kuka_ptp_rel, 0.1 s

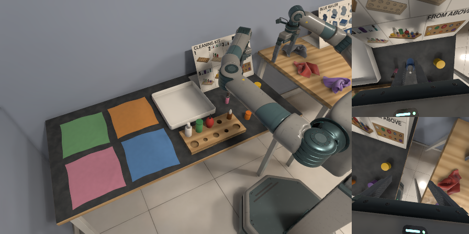R joints 81 48 -58 98 -93 115 -133, 611 -341 998, 0 0 -100, 0 -100 0, 128. L joints 92 2 -85 61 -90 95 -129, 701 -57 940, 0 0 -100, -16 -99 0, 27. Torso joints 634. Base. Camera -34 849 1810, 56 -35 -75, -56 -83 -4

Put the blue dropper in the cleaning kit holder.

L: PTP_REL {A1 0.02, A2 1.29, A3 0.12, A4 2.31, A5 0.19, A6 0.16, A7 1.03}
L: GRIP(23.1)
